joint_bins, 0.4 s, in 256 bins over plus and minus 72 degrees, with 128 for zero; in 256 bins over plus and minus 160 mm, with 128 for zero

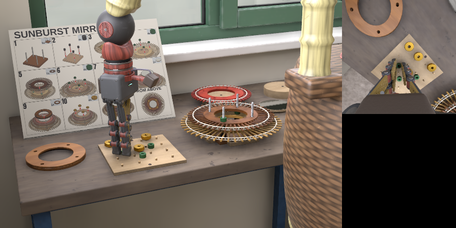R joints -50 33 42 81 -1 23 -3, 390 429 32, 0 0 -100, 80 -60 0, 14. Torso joints 320. Camera -647 569 474, 92 -23 -33, -25 -97 -3

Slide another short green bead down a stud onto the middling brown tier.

128 119 126 134 128 133 128 17 128
